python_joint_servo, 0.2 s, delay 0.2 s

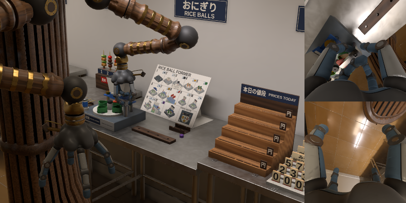R joints 106 84 -126 141 57 -73 2, 301 -444 241, 0 0 -100, 77 64 0, 195, tips 0 -110 179, 109 0 179, 0 109 179, -109 0 179. L joints 21 68 131 132 -47 -84 -11, 93 525 147, 9 -5 -99, 90 -43 10, 0, tips 0 35 179, 23 0 176, 0 25 126, -23 0 176. Torso joints 517. Base. Camera 859 -1475 883, -28 90 -33, 96 29 1
right.servo_j([1.859, 1.472, -2.204, 2.465, 0.994, -1.278, 0.034])
right.gripper.move(0.195)
right.move_thumb(0.000, -0.110, 0.179)
right.move_index(0.109, 0.000, 0.179)
right.move_middle(0.000, 0.109, 0.179)
right.move_ring(-0.109, 0.000, 0.179)
left.servo_j([0.370, 1.180, 2.289, 2.300, -0.817, -1.474, -0.198])
left.gripper.move(0.000)
left.move_thumb(0.000, 0.035, 0.179)
left.move_index(0.023, 0.000, 0.176)
left.move_middle(0.000, 0.025, 0.126)
left.move_ring(-0.023, 0.000, 0.176)
torso.move(0.517)
base.move(0.000, 0.000, 0.000)

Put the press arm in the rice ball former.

left.servo_j([0.368, 1.172, 2.301, 2.286, -0.803, -1.463, -0.193])
left.move_index(0.010, 0.000, 0.168)
left.move_ring(-0.010, 0.000, 0.168)
